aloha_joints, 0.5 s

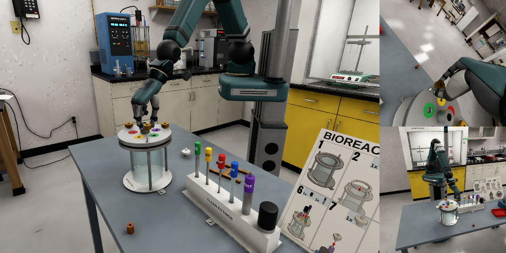R joints -54 33 109 1 0, 386 478 242, 0 0 -100, 58 81 0, 12, tips 16 28 124, 16 64 125, 7 45 63. Torso joints 738. Base. Camera 205 1105 478, 7 -93 -35, -100 -8 1
[-0.946, 0.573, 1.903, 0.018, -0.003, 0.12, 0.016, 0.028, 0.124, 0.016, 0.064, 0.125, 0.007, 0.045, 0.063, 0.738, 0.000, 0.000, 0.000]

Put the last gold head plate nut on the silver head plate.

[-0.948, 0.606, 1.901, -0.013, -0.001, 0.00, 0.016, 0.040, 0.121, 0.017, 0.053, 0.121, 0.007, 0.045, 0.063, 0.738, 0.000, 0.000, 0.001]
